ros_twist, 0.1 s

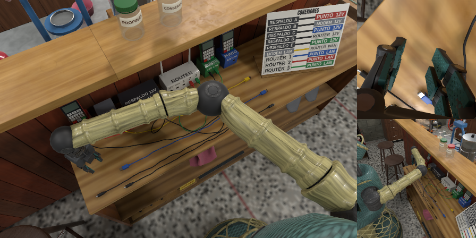R 754 318 64, 0 0 -100, 43 -90 0, 42. Base. Camera 293 189 958, 40 -26 -88, -59 -81 -3

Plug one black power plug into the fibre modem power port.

twist: {linear: {x: -0.134, y: 0.028, z: -0.011}, angular: {x: 0.01, y: -0.03, z: 1.23}}
gripper: {position: 0.042}
cmd_vel: {linear: {x: 0.000, y: 0.000}, angular: {z: 0.00}}
